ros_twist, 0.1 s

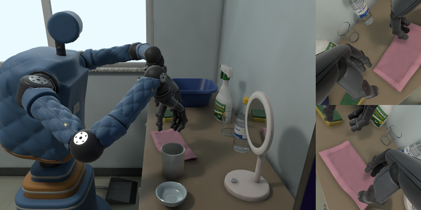R 566 -230 111, -16 -9 -98, 81 56 -18, 47, tips 17 15 123, 26 78 125, 6 79 125, -15 79 121. L 561 -72 131, -23 3 -97, -96 13 24, 47, tips 17 -15 124, 26 -78 124, 6 -79 124, -15 -78 121. Camera 530 -1066 536, 0 93 -38, 100 0 0

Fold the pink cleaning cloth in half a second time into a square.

right_twist: {linear: {x: 0.025, y: 0.056, z: 0.027}, angular: {x: 0.15, y: -0.15, z: 0.68}}
right_gripper: {position: 0.047}
right_thumb: {thumb_x: 0.000, thumb_y: 0.000, thumb_z: 0.000}
right_index: {index_x: 0.000, index_y: 0.000, index_z: 0.000}
right_middle: {middle_x: 0.000, middle_y: 0.000, middle_z: 0.000}
right_ring: {ring_x: 0.000, ring_y: 0.000, ring_z: 0.000}
left_twist: {linear: {x: 0.014, y: 0.157, z: 0.062}, angular: {x: -0.03, y: -0.11, z: -0.43}}
left_gripper: {position: 0.047}
left_thumb: {thumb_x: 0.000, thumb_y: 0.000, thumb_z: 0.000}
left_index: {index_x: 0.000, index_y: 0.000, index_z: 0.000}
left_middle: {middle_x: 0.000, middle_y: 0.000, middle_z: 0.000}
left_ring: {ring_x: 0.000, ring_y: 0.000, ring_z: 0.000}
